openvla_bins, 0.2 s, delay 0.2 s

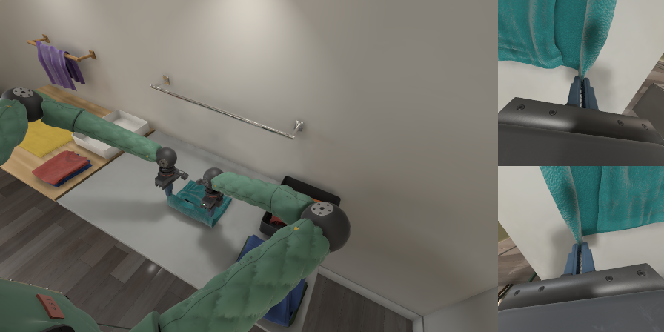R -172 214 1056, -15 79 59, 44 -48 76, 5. L -383 128 1114, -15 79 60, -44 49 -75, 4. Base. Camera 1011, 9 -71 -70

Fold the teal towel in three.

134 119 137 120 125 129 10 134 119 137 121 125 129 0 128 128 128
